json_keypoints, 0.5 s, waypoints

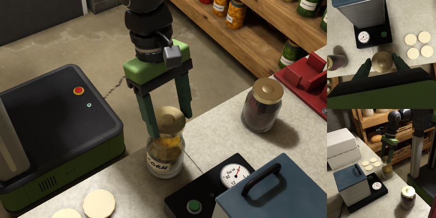R 94 -750 167, 2 -34 -94, -100 -6 0, 68. Camera -189 -1098 759, 38 50 -78, 82 -57 3
{"arm": {"points": [91.6, -709.9, 279.6, 137.6, -747.8, 166.6, 49.7, -752.7, 166.7]}}

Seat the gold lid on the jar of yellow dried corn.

{"arm": {"points": [91.7, -709.5, 247.0, 132.8, -747.8, 133.9, 54.9, -752.1, 134.0]}}
